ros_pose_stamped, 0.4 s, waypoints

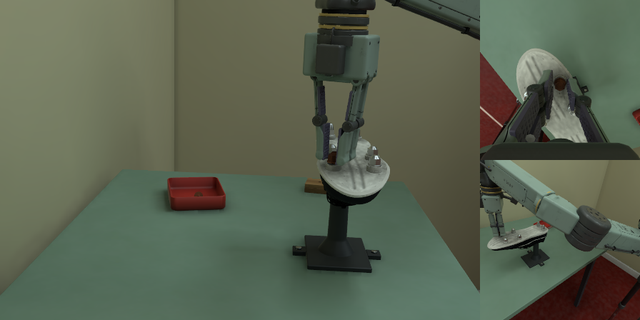R 781 282 218, 0 0 -100, 70 -72 0, 20. Base. Camera 1123 998 399, -27 -93 -25, -96 28 3
pose: {position: {x: 0.7814, y: 0.2818, z: 0.2183}, orientation: {x: 0.926, y: 0.376, z: 0.001, w: 0.000}}
gripper: {position: 0.0202}
base: {forward: 0.0000, left: 0.0000, turn_left: 0.000}

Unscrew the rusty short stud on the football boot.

pose: {position: {x: 0.7817, y: 0.2817, z: 0.2185}, orientation: {x: 0.928, y: 0.374, z: 0.000, w: 0.000}}
gripper: {position: 0.0003}
base: {forward: 0.0004, left: 0.0005, turn_left: 0.000}
